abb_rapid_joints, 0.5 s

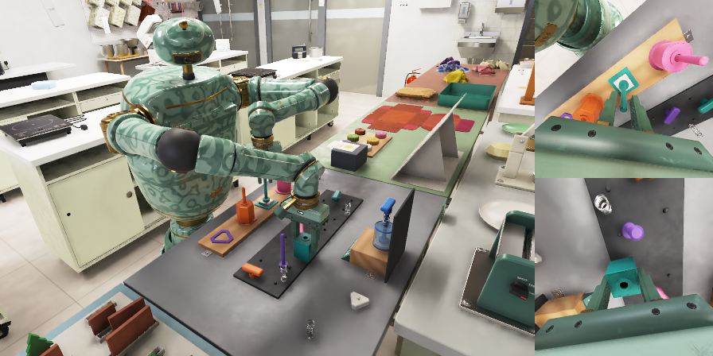R joints 111 17 -117 80 126 -81 -7, 562 -93 52, 0 0 -100, -100 2 0, 44. L joints 105 24 -95 133 122 -103 92, 325 61 108, 0 0 -100, 76 65 0, 23. Torso joints 248. Base. Camera 917 -719 616, -53 71 -46, 82 58 -5
T_ROB_R: MoveAbsJ [110.7,17.1,-116.6,80.4,126.2,-80.7,-7.1], vmax, fine, tool0;
T_ROB_R: g_MoveTo 43.9;
T_ROB_L: MoveAbsJ [104.6,23.9,-94.8,132.7,121.9,-103.4,91.6], vmax, fine, tool0;
T_ROB_L: g_MoveTo 23.1;
Set_torso [248.4];
Set_base [0.0,0.0,0.0];

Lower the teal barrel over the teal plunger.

T_ROB_R: MoveAbsJ [110.7,17.0,-116.6,80.3,126.3,-80.8,-7.0], vmax, fine, tool0;
T_ROB_R: g_MoveTo 35.9;
T_ROB_L: MoveAbsJ [112.1,28.6,-90.3,125.5,134.4,-107.5,81.6], vmax, fine, tool0;
T_ROB_L: g_MoveTo 34.4;
Set_base [0.0,-0.1,0.0];
